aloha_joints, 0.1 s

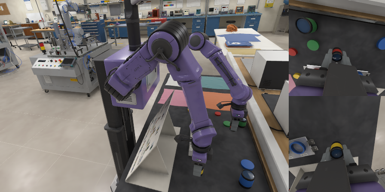R joints 138 15 -1 123 -33 -20 31, 394 -290 877, 0 0 -100, -1 -100 0, 38. L joints 112 -13 21 67 -7 -54 48, 564 33 872, 1 0 -100, -1 -100 0, 31. Torso joints 797. Base. Camera 369 -780 1502, -31 81 -50, 95 31 -7
[1.951, -0.223, 0.364, 1.177, -0.118, -0.935, 0.838, 0.33, 2.406, 0.266, -0.026, 2.150, -0.574, -0.344, 0.537, 0.41, 0.797, 0.000, 0.000, 0.000]

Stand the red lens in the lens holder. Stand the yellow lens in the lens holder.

[2.095, -0.184, 0.356, 1.468, -0.163, -0.765, 0.818, 0.27, 2.389, 0.133, 0.107, 2.128, -0.481, -0.368, 0.642, 0.35, 0.797, 0.000, 0.000, 0.000]
